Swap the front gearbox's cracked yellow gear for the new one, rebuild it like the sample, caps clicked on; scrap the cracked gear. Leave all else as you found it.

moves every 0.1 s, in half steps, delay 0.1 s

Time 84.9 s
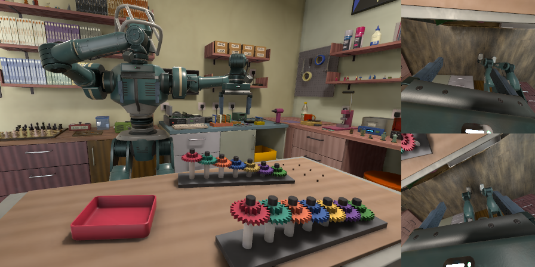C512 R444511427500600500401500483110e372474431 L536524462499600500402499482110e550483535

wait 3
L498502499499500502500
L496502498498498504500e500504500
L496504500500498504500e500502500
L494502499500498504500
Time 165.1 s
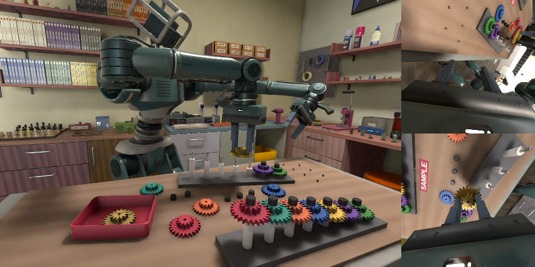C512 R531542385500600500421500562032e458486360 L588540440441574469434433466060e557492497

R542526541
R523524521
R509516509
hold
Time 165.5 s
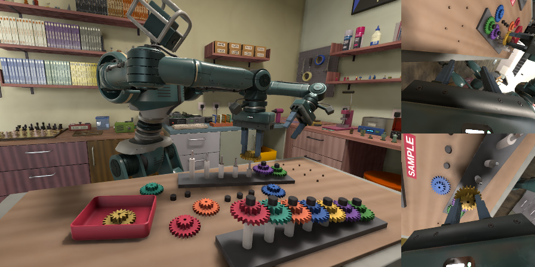C512 R539547392500600500421500562032e469489367 L588540440441574469434433466060e557492497

hold
hold
R499506502
R499512506500502500500
R499516506
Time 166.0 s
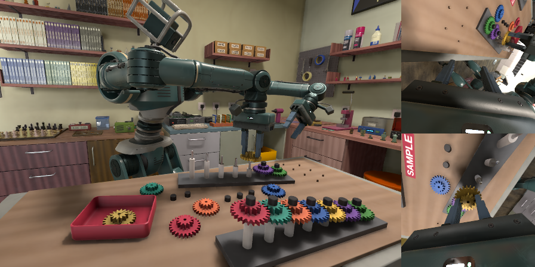C512 R539548393500600500421500562032e469489367 L588540440441574469434433466060e557492497

R501518503
R500524500
R500528500
R500526500
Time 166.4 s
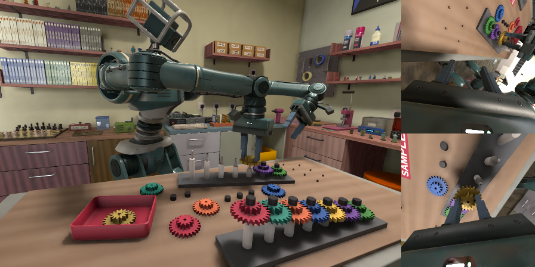C512 R539552393500600500422500562032e469491367 L588540440441574469434433466060e557492497

R500518500
R500510500
hold
hold
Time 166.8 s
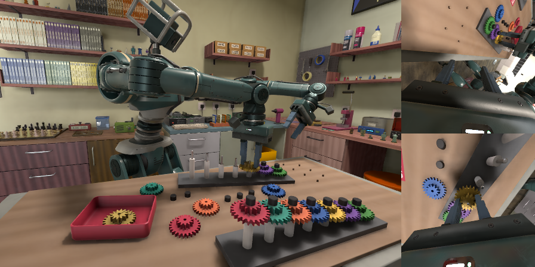C512 R539556393500600500422500562032e469493367 L588540440441574469434433466060e557492497

R500500500500500500514
hold
hold
hold
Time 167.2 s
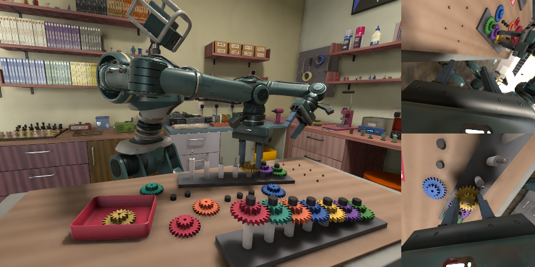C512 R539556393500600500422500562046e469493367 L588540440441574469434433466060e557492497

R500498500
R500488500
R502476496
R511462483
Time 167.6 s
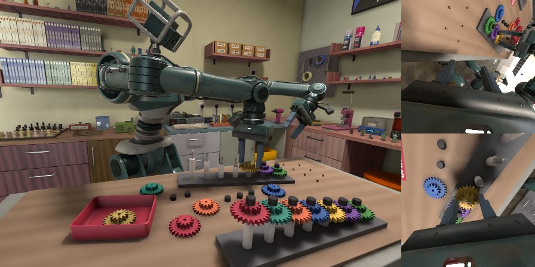C512 R539555393500600500422500562046e469493367 L588540440441574469434433466060e557492497

R520460467500498500500
R533484447
R541514431
R541536431500498500500
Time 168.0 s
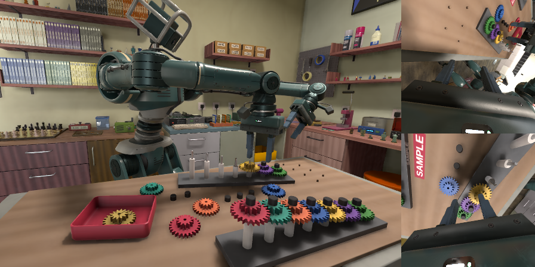C512 R545550383500600500421499562046e472491369 L588540440441574469434433466060e557492497

R534544441
R522540464
R511528483
R504516493
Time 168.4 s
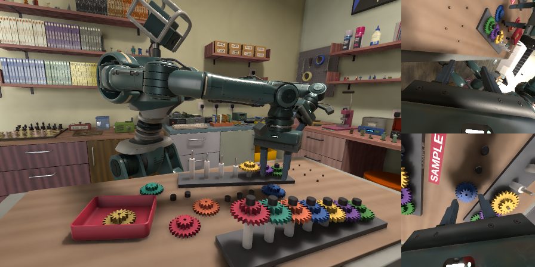C512 R550558374499600501421499561046e476494373 L588540440441574469434433466060e557492497

hold
hold
hold
R500514500
R500528500500504500500
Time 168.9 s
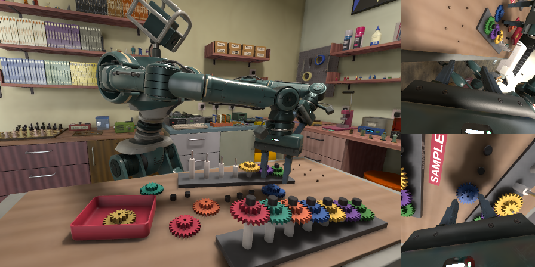C512 R550559374500600500421499561046e476495373 L588540440441574469434433466060e557492497

R502534501
R502530501
R500518500
hold
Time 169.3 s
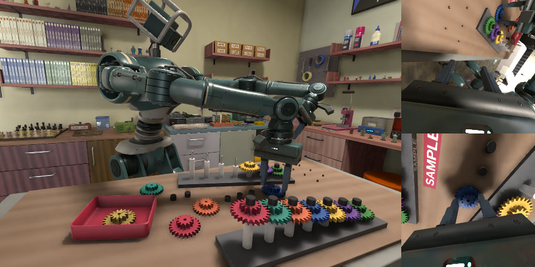C512 R551565374499600500422499562046e477499375 L588540440441574469434433466060e557492497

hold
R500500500500500500460
R500500500500500500460
R500500500500500500460
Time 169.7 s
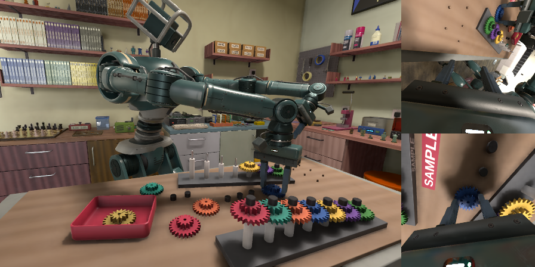C512 R550566374500600500422499562043e477499375 L588540440441574469434433466060e557492497

R500500500500500500466
R500498500
R499484502
R496466503
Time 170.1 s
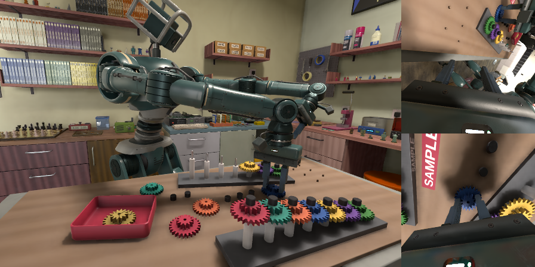C512 R550566374499600500422499562032e477499375 L588540440441574469434433466060e557492497

R483442514
R468424526
R447424540500498500500
R430436553
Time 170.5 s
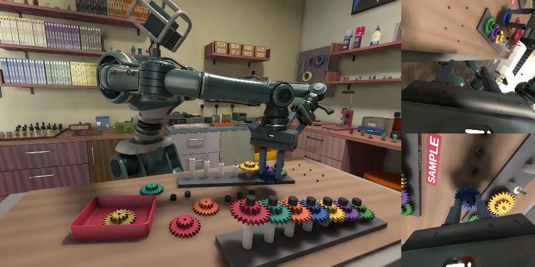C512 R546552378500600500422500562032e470491368 L588540440441574469434433466060e557492497

R423456559
R426474558e453476473
R442494544e471488482
R465508527
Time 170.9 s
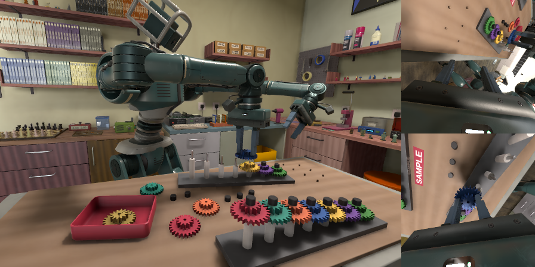C512 R530544390501600499421501561032e460487361 L588540441441574469434433466060e557492497

R484512512
hold
R502500501
hold
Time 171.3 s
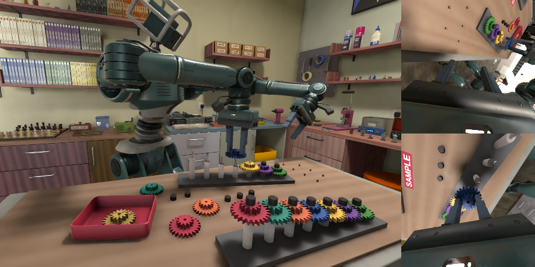C512 R527545392500600500421500562032e459487361 L588540440441574469434433466060e557492497

hold
hold
R503506499500498500500
R503512499
R500518500
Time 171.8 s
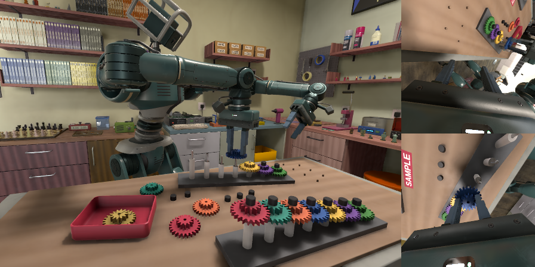C512 R527546392500600500421500561032e459487361 L588540440441574469434433466060e557492497

R500518500
R500524500
R500528500
R500524500
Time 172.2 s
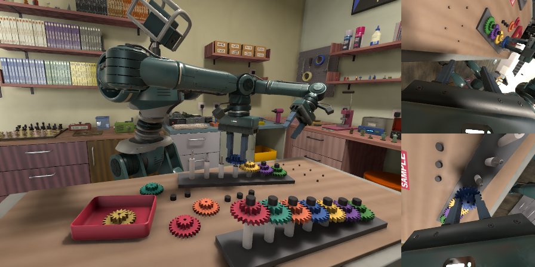C512 R527552392500600500421500561032e460490361 L588540440441574469434433466060e557492497

R500518500
R500510500
hold
hold
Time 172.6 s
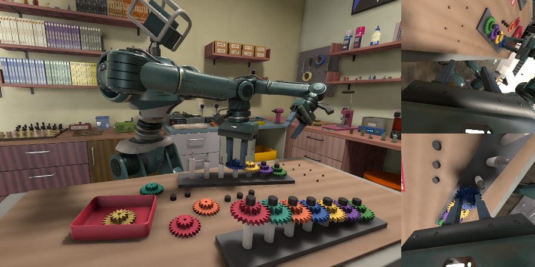C512 R527554392500600500421500561032e460491361 L588540440441574469434433466060e557492497

R500500500500500500514
hold
hold
hold
R500494500
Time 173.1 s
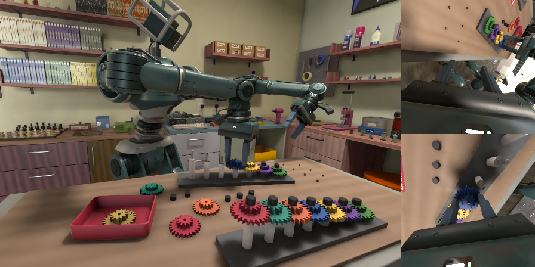C512 R527554392500600500421500561046e460491361 L588540440441574469434433466060e557492497

R500482500
R494464490
R486450476
R474456456
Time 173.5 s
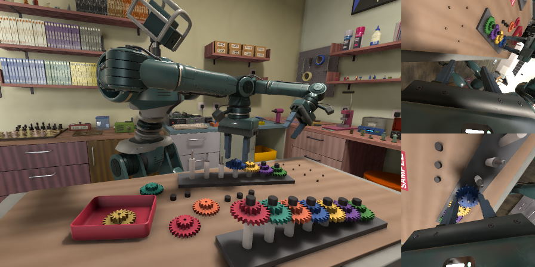C512 R527548391500600500421500561046e457488360 L588540441441574469434433466060e557492497

R460484435
R452508420
R449524418
R451532422
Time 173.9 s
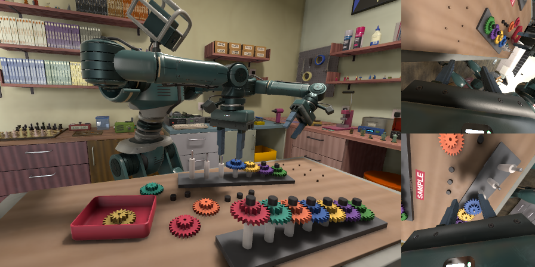C512 R519545378500600500421500561046e448488356 L588540440441574469434433466060e557492497

R453536423
R456538426
R457540432500502500500
R466536445e466502495
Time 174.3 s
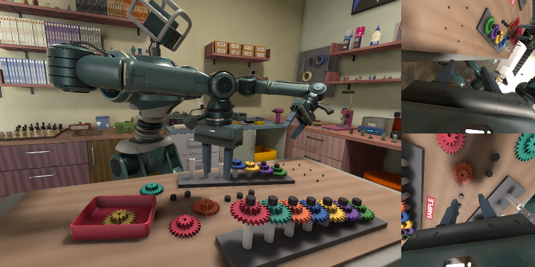C512 R509553361500600500421500561046e435491352 L588540440441574469434433466060e557492497

R480526466e480502499
R491514484e491506500
R497506494e496504500
hold
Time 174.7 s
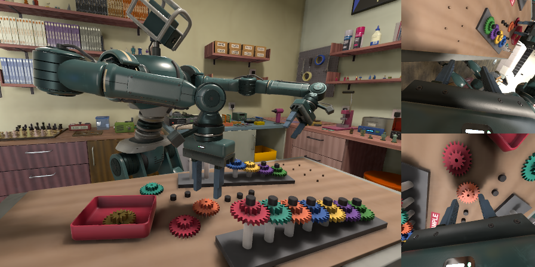C512 R503559353500600500421500561046e429492352 L588540440441574469434433466060e557491497

hold
hold
hold
R499514502
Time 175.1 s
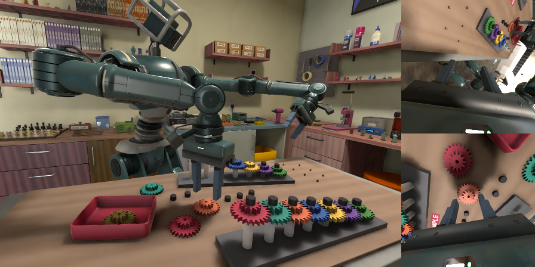C512 R503559353500600500421500561046e429493352 L588540440441574469434433466060e557492497

R499528502500502500500
R499534502
R499530502
R500518500
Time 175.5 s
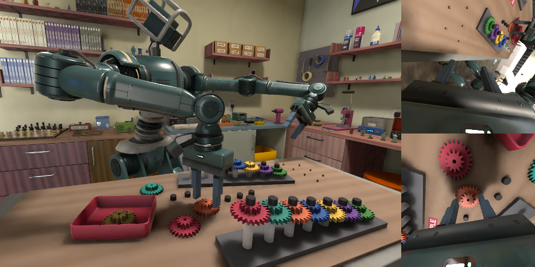C512 R503565353500600500422500562046e430494352 L588540440441574469434433466060e557492497

R500506500
hold
R500500500500500500460
R500500500500500500460
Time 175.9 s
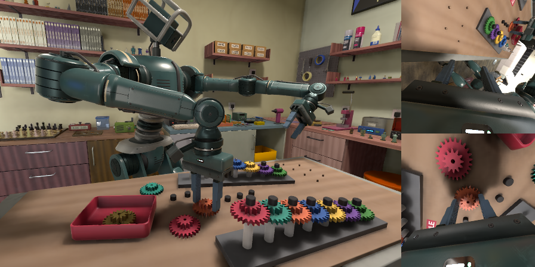C512 R503566353500600500422500562042e430495352 L588540440441574469434433466060e557492497

R500500500500500500460
R500500500500500500467
R500498500
R500484500
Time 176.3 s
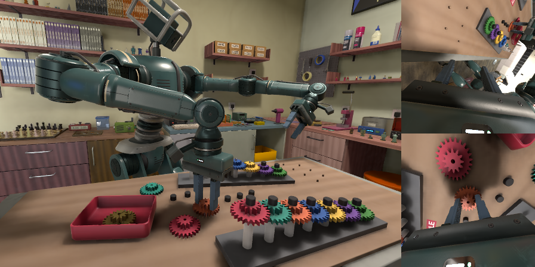C512 R503566353500600500422500562032e430495352 L588540440441574469434433466060e557492497

R502468505
R509448525
R517434548
R524432570
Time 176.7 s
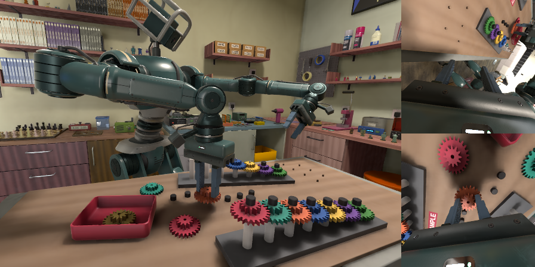C512 R505555358500600500422500562032e431492352 L588540440441574469434433466060e557492497

R527438580e537472504
R529444586e547472509
R531452590e555478512
R530466591502498501500e556484514
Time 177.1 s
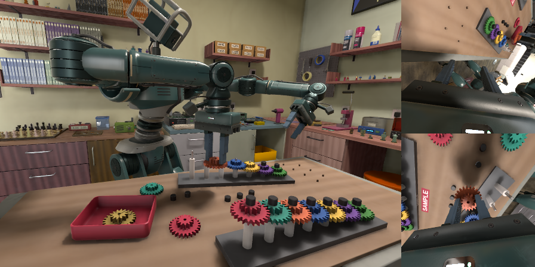C512 R510544374500600500422500562032e437487353 L588540440441574469434433466060e557492497

R530480584
R521500559
R511514531
R504516514
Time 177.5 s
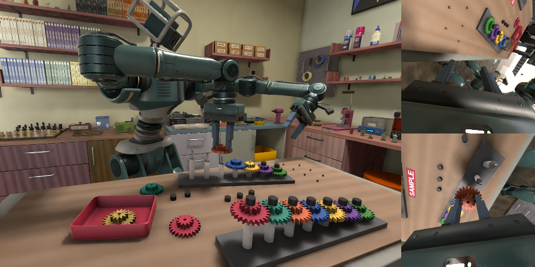C512 R516542390500600500421500562032e449486356 L588540441441574469434433466060e557492497

hold
hold
hold
R499506497498502499500
R501514498
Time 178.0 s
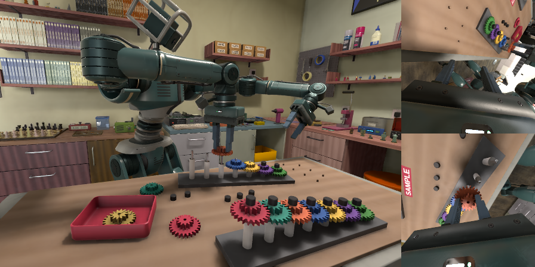C512 R516543391500600500421500562032e450486356 L588540440441574469434433466060e557492497

R500518500
R500518500
R500522500
R501530498
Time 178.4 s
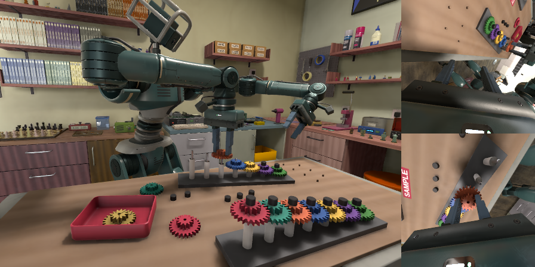C512 R516546391500600500422500562032e450487356 L588540441441574469434433466060e557492497

R501526498
R501520498
R501512498498500499500
hold
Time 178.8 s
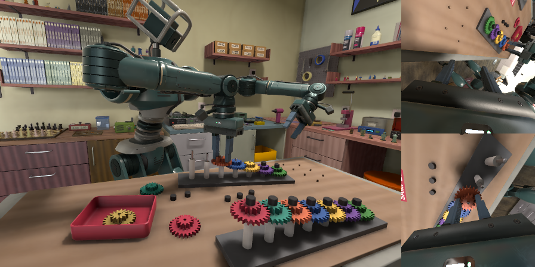C512 R516552391500600500422500562032e450490357 L588540441441574469434433466060e557492497

hold
R501502498500500500514
hold
hold
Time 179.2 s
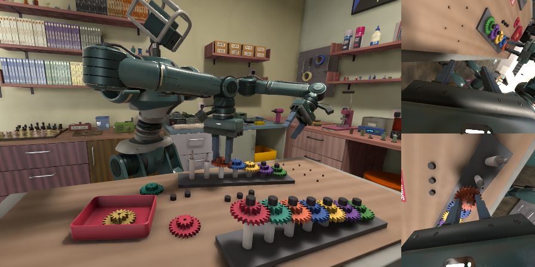C512 R516552391500600499422501562032e450490357 L588540441441574469434433466060e557492497

hold
hold
hold
R500492500
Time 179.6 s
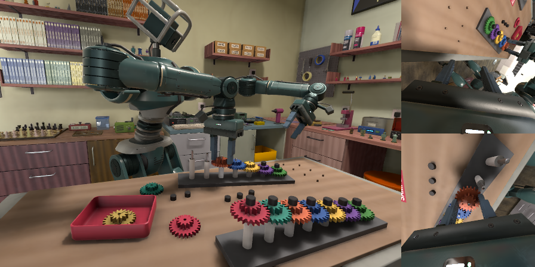C512 R516552390500600499422501562046e450490357 L588540440441574469434433466060e557492497

R500480500
R494460499
R483440493
R460440485
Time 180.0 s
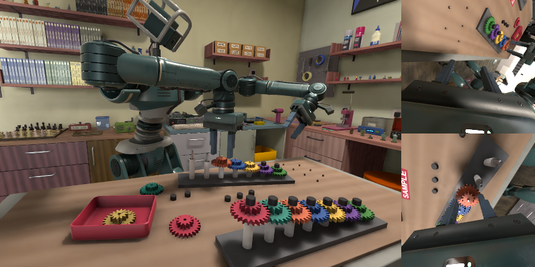C512 R515546390501600499422501562046e449488356 L588540440441574469434433466060e557492497

R432462475
R412490469
R409512467
R412526469
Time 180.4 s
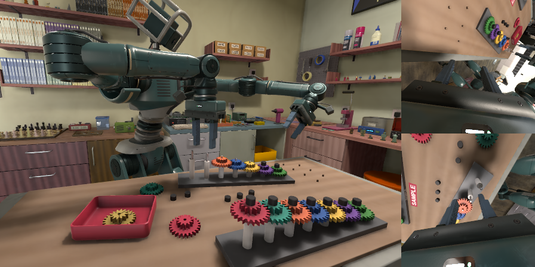C512 R498540384501600499422501562046e430486352 L588540440441574469434433466060e557492497

R412534469501498503500e403508498
R412540469
R416544471
R422548472
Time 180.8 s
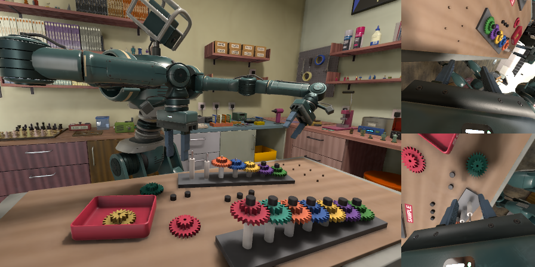C512 R478549377500600500421500561046e408489353 L588540441441574469434433466060e557492497

R432550475500500500500
R444546481
R465534488
R485520494
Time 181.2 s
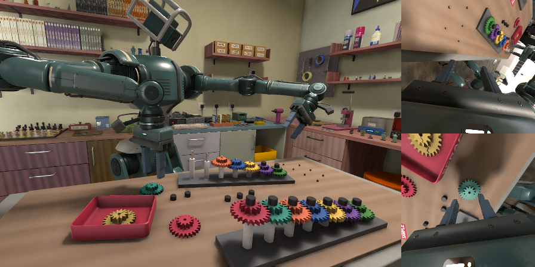C512 R467558373500600499421500561046e395490357 L588540440441574469434433466060e557492497

R496508498502500501500
hold
hold
hold
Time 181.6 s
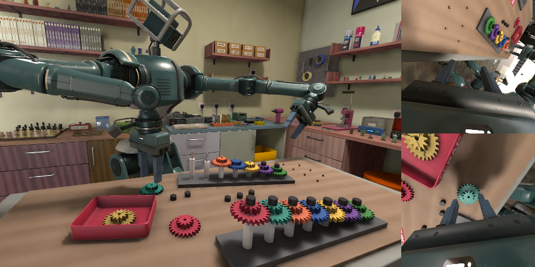C512 R466559372500600500421500561046e394490357 L588540440441574469434433466060e557492497

R500500500
R500502500e497512501
R499514502
R500526504500502500500
R501530503
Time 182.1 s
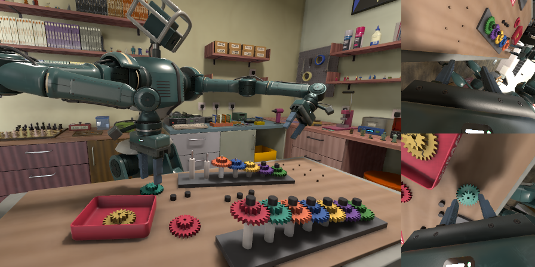C512 R466561373500600500421500561046e394492357 L588540440441574469434433466060e557493497

R500530500
R500518500
hold
hold
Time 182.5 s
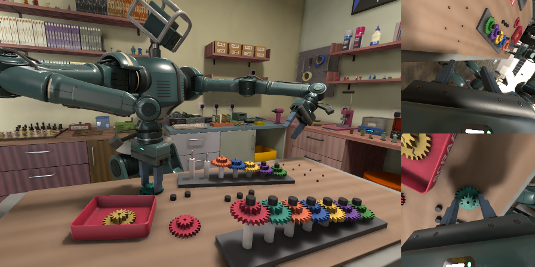C512 R466566373500600500422500562046e395493356 L588540440441574469434433466060e557492497

R500500500500500500460
R500500500500500500460
R500500500500500500460
R500500500500500500464
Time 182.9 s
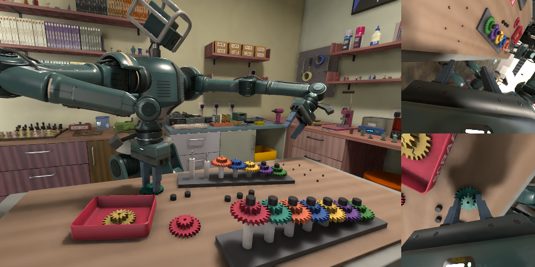C512 R466566373500600500422500562033e395493356 L588540440441574469434433466060e557492497

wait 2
R500498500
R500486500
R502468501
R508440502
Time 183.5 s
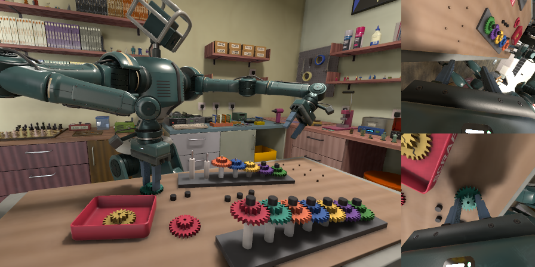C512 R466564373500600500422500562032e395493357 L588540440441574469434433466060e557492497

R517416507
R534408514
R550414520500498500500
R567428527e585478478 Le502500501
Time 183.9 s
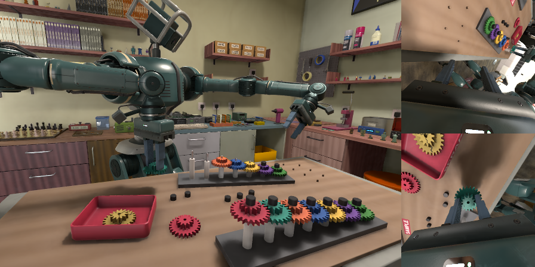C512 R471546375500600500422500562032e401490354 L588540440441574469434433466060e557492497

R581442535e603476481
R589462537499500502500e610478486
R593480539
R591502538
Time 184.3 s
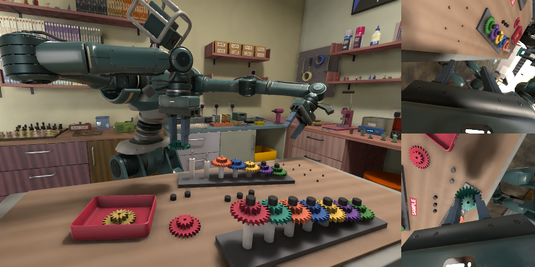C512 R490535383499600500421499561032e425485352 L588540440441574469434433466060e557493497

R582520533
R554530522
R526530512
R508518502
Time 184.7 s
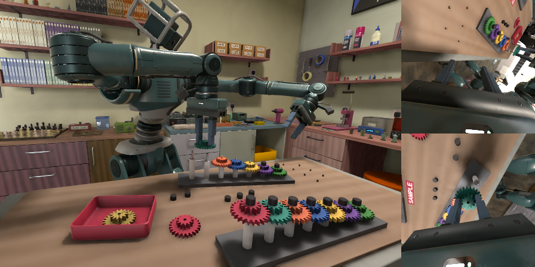C512 R504539389499600500421499562032e439487353 L588540440441574469434433466060e557493497

hold
R500500500
hold
R500502500
R500508500
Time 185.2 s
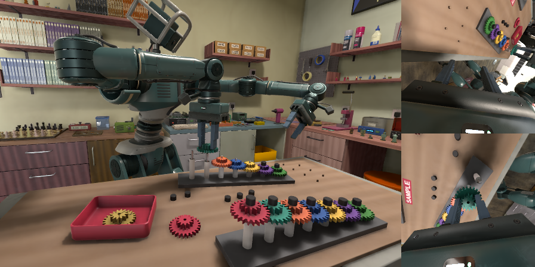C512 R505541389500600500421500561032e439487353 L588540440441574469434433466060e557493497

R499514502500498500500
R499516502
R500518500
R500522500
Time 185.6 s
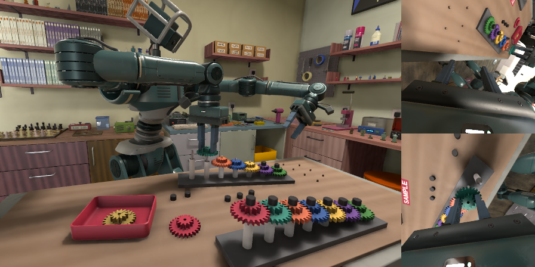C512 R505543389500600500421500561032e439488353 L588540440441574469434433466060e557493497

R500528500
R500526500
R500520500
hold
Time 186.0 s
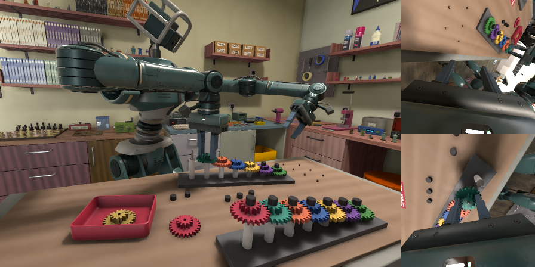C512 R505550389500600500421500561032e440491353 L588540440441574469434433466060e557493497

hold
hold
R500502500500500500514
hold
hold
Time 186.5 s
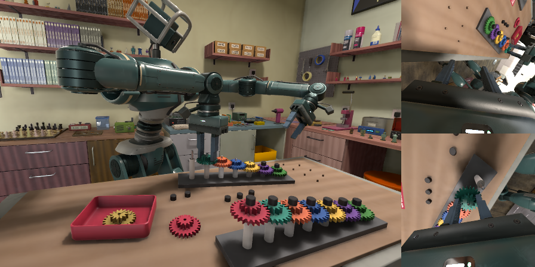C512 R505550389500600500421500561040e440491353 L588540440441574469434433466060e557493497

hold
R500490500
R500476500
R497464485
